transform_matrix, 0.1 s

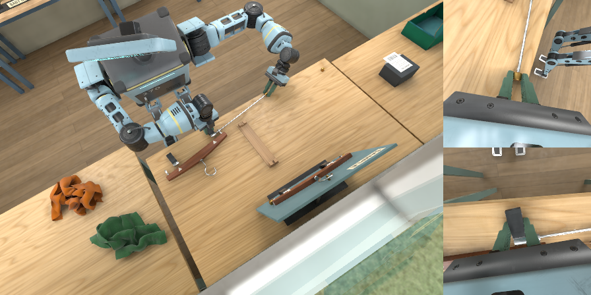R 392 117 15, 1 -5 -100, -22 97 -5, 26. L 345 476 16, 14 -62 -77, -97 -23 1, 17. Base. Camera 1022 20 1074, -43 9 -90, 44 89 -12
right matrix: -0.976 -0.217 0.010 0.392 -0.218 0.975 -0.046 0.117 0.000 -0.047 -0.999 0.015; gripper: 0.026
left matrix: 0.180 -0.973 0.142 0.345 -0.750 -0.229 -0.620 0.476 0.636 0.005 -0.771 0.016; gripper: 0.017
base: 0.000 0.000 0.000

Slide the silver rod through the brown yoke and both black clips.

right matrix: -0.975 -0.224 0.015 0.391 -0.224 0.973 -0.056 0.122 -0.002 -0.058 -0.998 0.018; gripper: 0.001
left matrix: 0.180 -0.974 0.140 0.345 -0.753 -0.229 -0.617 0.475 0.633 0.006 -0.774 0.016; gripper: 0.010
